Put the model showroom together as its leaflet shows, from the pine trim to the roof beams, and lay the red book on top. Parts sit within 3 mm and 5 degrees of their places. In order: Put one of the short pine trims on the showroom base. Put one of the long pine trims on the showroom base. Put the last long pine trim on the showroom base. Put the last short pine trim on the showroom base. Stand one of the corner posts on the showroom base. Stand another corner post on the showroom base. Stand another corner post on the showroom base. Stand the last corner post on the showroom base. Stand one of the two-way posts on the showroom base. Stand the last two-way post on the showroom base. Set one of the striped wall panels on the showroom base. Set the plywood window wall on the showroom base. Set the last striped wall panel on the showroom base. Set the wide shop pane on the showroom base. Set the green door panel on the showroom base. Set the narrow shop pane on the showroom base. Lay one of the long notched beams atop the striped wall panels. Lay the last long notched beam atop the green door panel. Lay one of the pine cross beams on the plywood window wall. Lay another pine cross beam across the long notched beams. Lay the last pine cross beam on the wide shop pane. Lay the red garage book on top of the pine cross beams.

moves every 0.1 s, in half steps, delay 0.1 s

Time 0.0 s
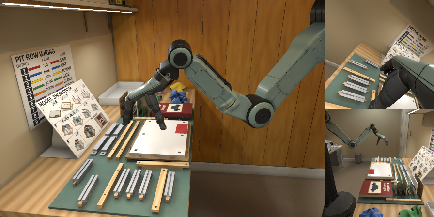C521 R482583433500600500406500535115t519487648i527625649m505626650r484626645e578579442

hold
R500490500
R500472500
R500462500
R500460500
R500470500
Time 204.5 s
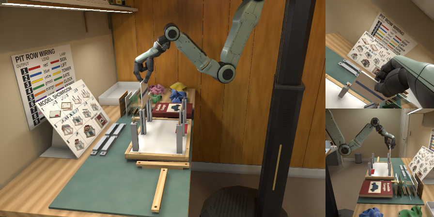C521 R475571534493600501401493515000t520549648i531566649m509566649r487551567e576568550

R503508501
hold
R500508500m499490495
hold
hold
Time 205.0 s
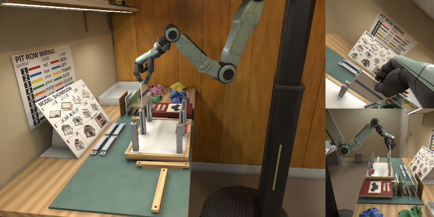C521 R475572534494600500401494515000t520549648i531565649m509566649r487551567e577568550

hold
R500494500
R500488500500498500500
R498490501
R498494501
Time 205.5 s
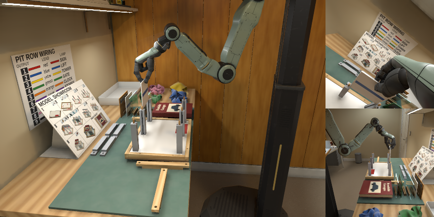C521 R475571534494600500401494514000t520549648i531566649m509566649r487551567e576568550

hold
hold
hold
hold
hold
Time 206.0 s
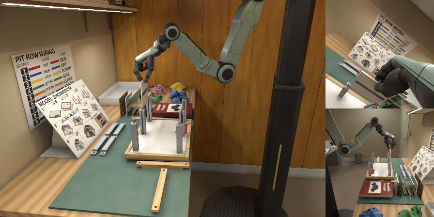C521 R475570534494600500401494515000t520549648i531566649m509566649r487551567e575568550

R500500500502502499500
hold
R502502499500502500500
hold
R500500500
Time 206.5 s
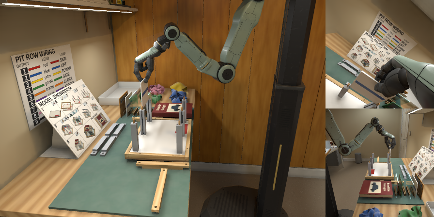C521 R475571534494600501402494516000t520549648i531566649m509566649r487551567e576568550

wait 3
R500502500
R500504500
R500506500
hold
R502506499
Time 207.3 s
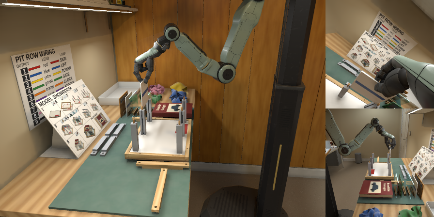C521 R475571534494600501402493516000t520549648i531566649m509566649r487551567e576568550

hold
hold
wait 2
R501498502
R501492502
hold
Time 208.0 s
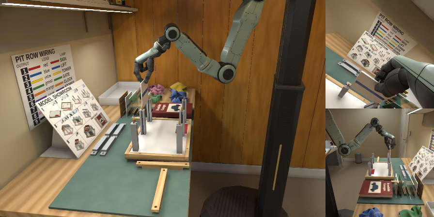C521 R475571534494600501401494516000t520549648i531566649m509566649r487551567e576568550

hold
hold
hold
hold
R500500500500498500500
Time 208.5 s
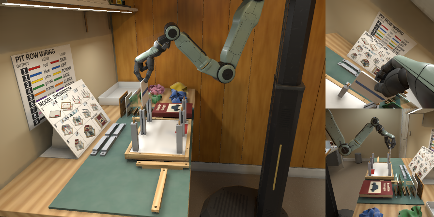C521 R475570534494600501401494516000t520549648i531566649m509566649r487551567e575568550

R502500499
R502500499500498500500
hold
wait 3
R499500498
hold
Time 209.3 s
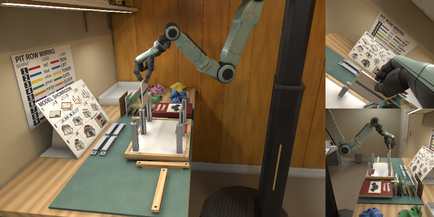C521 R475570534494600501401494515000t520549648i531566649m509566649r487551567e576568550

hold
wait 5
R498500501500502500500
hold
hold
hold
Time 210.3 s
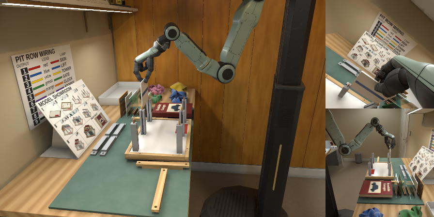C521 R475570534494600501401494515000t520549648i531566649m509566649r487551567e575568550

hold
hold
hold
R502500499
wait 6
R501500502
hold
hold
hold
hold
hold
R498500501
R498500501502498499500
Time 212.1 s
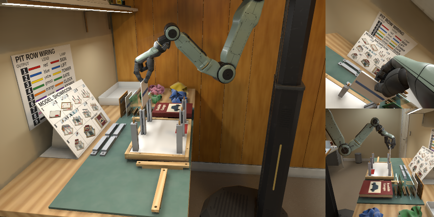C521 R475571534494600501401494515000t520549648i531566649m509566649r487551567e576568550

hold
R500500500500500500500
hold
hold
hold
R502498499
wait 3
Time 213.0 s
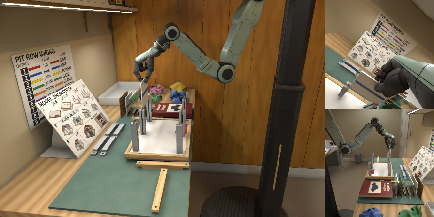C521 R475571534494600502401494515000t520549648i531566649m509566649r487551567e575568550

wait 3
R500502500
R500506500
R500506500
R500504500
R500504500
hold
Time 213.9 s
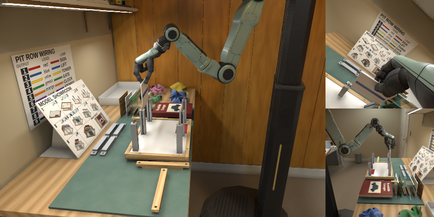C521 R475572534494600502401494515000t520549648i531566649m509566649r487551567e576568550

hold
hold
hold
R500494500
R500488500
R500490500
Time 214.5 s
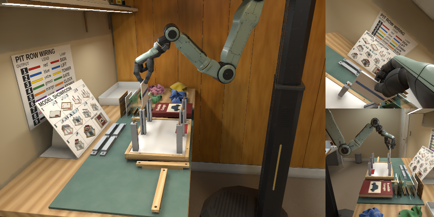C521 R475571534494600502401494515000t520549648i531566649m509566649r487551567e575568550

hold
hold
hold
R500498500
hold
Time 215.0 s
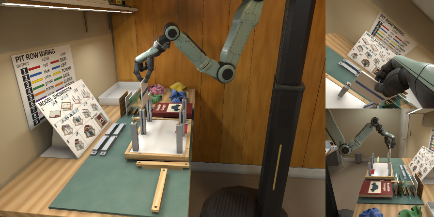C521 R475570534494600502401494515000t520549648i531566649m509566649r487551567e575568549

hold
hold
R501502502498500501500
hold
R500502500498502501500
R500500500
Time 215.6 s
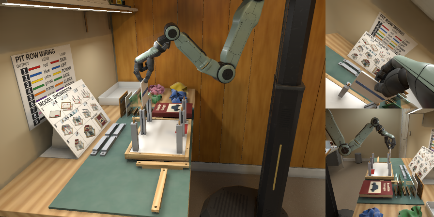C521 R475571534494600501401494515000t520549648i531566649m509566649r487551567e576568550

hold
hold
hold
hold
R502498499
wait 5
R500504500
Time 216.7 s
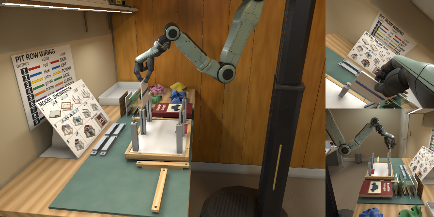C521 R476570534494600500401494516000t520549648i531566649m509566649r487551567e576568550

R500506500
R500508500
R500506500
hold
hold
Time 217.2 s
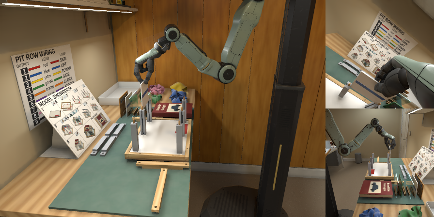C521 R475572534494600500401494516000t520549648i531566649m509566649r487551567e577568550

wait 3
R500514500
R500528500
R500542500
R503552501
R500556500
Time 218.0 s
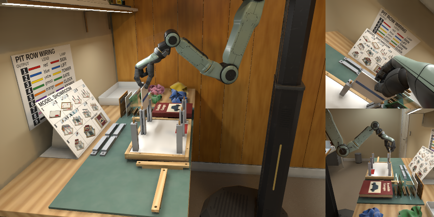C521 R475581534494600501401494516000t520549648i531566649m509566649r487551567e581570551

R500556500
R500556500
R502556499
R500552500501500502500
R500548500
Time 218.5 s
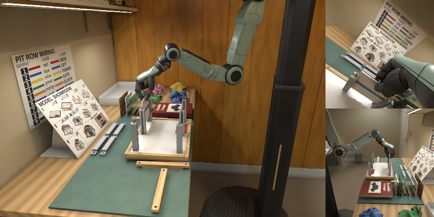C521 R475596534494600501401494516000t520549648i531566649m509566649r487551567e588571553

R500538500
R500526500
R501518502
R501512502t503518493i498492497m499492497
Rt501506498i499497499m499497499
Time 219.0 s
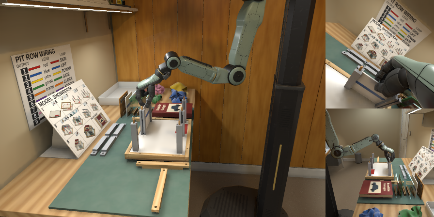C521 R475604534493600501401493516000t520549648i531566649m509566649r487551567e590572553

R502502499t500499500i500501500m500501500
hold
Ri500501500
Rt500499500i500501500m500501500
Rt500497500i500503500m500503500
Rt500492500i500507500m500507500r500499504
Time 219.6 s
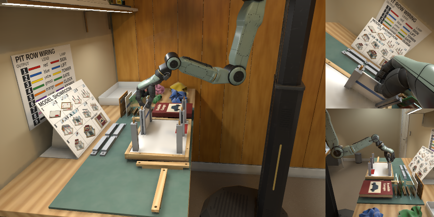C521 R475604534493600501401493516004t519545649i531568650m509569649r487551567e590572553

Ri500506500r500499506
Ri500503500m499503500r500499506
R500498500r500499507
R498488501r500499506
R499476503r500499505
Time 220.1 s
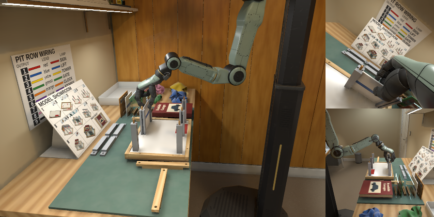C521 R475603534493600501401493516016t519539649i531574650m508574649r487549577e590572553

R493464511
R487458524t500502500m500500501
R474464547499498498500t500504500i500496501m500496501
R463472568t500501500i500499500m500499500
R457478581501500497500t500506498i499498499m500497498r500500499
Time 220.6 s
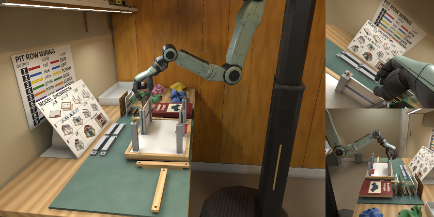C521 R470594544494600500401494515012t520541649i531571650m508572650r487549579e583570554

R452478587501500497500t500501500i500498500m500498500r500499500
R450482588499500498500t500503499i500498500m500498500
R451486589499500498500t501507498i500495499m500496499r500500498
R451490589t501513496i499493498m500494497r500500496
R451496589501500497500t501508498i499496499m500496499
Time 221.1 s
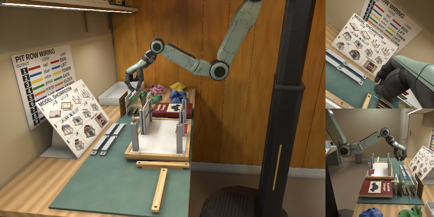C521 R456589568497600500401497514000t520550646i530566649m508567648r487548577e568565561

R451504589t500502500m500499500r500500497
R451508589t499490503i501504501m500504502r500500504
R453518589500500500500m500504502
R452528587500500500500
R453534582500500500500
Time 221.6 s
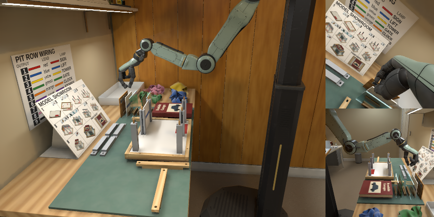C521 R443593593499600500401499514007t519543648i531569650m508569650r487548580e554557572

R458538579502500499500
R465542568
R472542552
R483532529501500502500
R492522513
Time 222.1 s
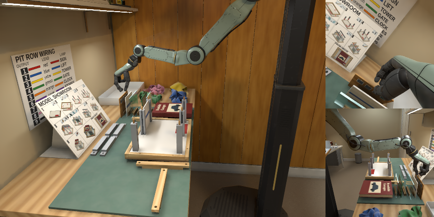C521 R434604610500600500401501513008t519542648i531569650m508570650r487548580e545548581

R498512501
R499504498
hold
hold
R499508498
